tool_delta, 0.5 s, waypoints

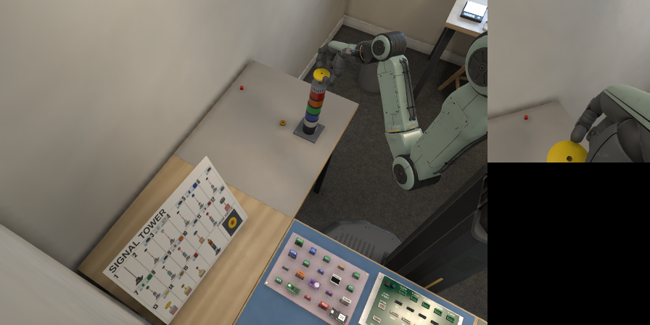R 243 875 876, -42 90 -9, -19 1 98, 28, tips 22 24 130, 23 87 131, 8 54 76, -13 52 67. Base. Camera 1178, -1 85 52, 100 1 0

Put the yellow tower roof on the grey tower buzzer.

R487500526500500500485t500510497i501490497m500500501r500500500 B500500500
